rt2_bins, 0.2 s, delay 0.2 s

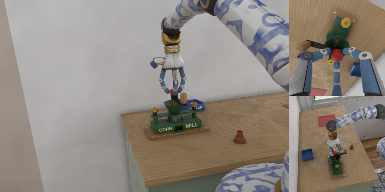R 622 91 173, 0 0 -100, 99 -17 0, 37, tips 0 -27 146, 22 13 146, -23 13 146. Base. Camera -213 364 369, 96 -17 -23, -19 -98 -8

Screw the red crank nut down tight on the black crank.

0 128 128 128 130 128 213 189 128 128 128 128 128 128 128 128 128 128 128 128
